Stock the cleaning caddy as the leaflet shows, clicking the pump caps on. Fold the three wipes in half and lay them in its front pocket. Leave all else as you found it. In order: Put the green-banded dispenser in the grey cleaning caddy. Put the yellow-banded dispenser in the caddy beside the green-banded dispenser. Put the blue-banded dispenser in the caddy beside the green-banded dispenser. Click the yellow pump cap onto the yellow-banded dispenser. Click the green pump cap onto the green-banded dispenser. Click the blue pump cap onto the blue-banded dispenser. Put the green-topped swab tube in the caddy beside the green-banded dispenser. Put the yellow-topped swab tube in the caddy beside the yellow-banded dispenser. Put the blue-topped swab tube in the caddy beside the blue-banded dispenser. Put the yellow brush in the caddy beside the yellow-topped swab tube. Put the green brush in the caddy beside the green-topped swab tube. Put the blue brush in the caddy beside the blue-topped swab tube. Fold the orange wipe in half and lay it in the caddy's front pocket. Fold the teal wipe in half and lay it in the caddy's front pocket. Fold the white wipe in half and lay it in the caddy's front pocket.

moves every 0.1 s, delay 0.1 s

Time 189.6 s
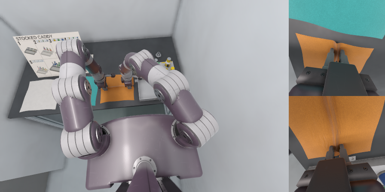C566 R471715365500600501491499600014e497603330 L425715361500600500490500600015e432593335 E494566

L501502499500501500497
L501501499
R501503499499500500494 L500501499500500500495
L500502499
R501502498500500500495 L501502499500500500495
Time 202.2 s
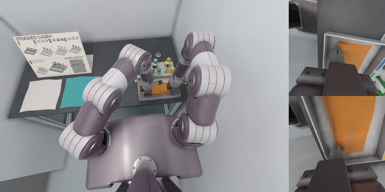C566 R548711350500600500490500600002e547585335 L503712345500600500491500600002e489589323 E494566

R499499499 L499499499
hold
R499499499500500500518 L499499499500500500518
hold
hold
hold
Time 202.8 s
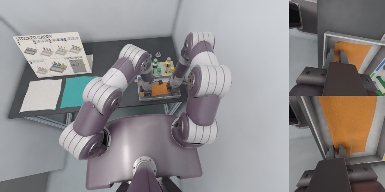C566 R548712349500600500490500600020e546585335 L503712345500600499491500600020e489589323 E494566

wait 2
R499497498 L499497499
R499494498 L499494499
R500491499 L499491498
R500488499500500500503 L500489498500500500503
R499485498 L500486498
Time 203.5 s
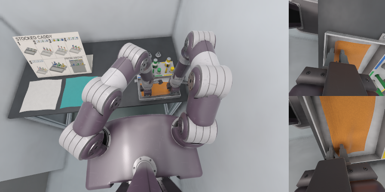C566 R548709349500600500490500600020e546583334 L503710345500600500491500600020e489587322 E494566

R499483499500500500507 L499483499500500500507
R499481502 L499480502
R498479506500500500508 L498479505500500500508
R498478507 L498479507
R498479507500500500506 L498479508500500500506
